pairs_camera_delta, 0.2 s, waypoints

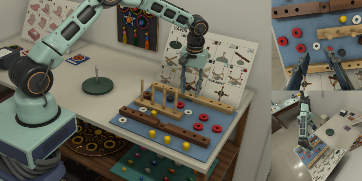R 224 0 1314, 0 85 53, -91 -22 35, 46. Base. Camera 1610, 0 -84 -54

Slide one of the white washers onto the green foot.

position x=+2 y=+37 z=+24 rotation rx=+0.3 ry=+0.3 rz=-0.5 | base forward=+0 left=+0 turn_left=+0.0
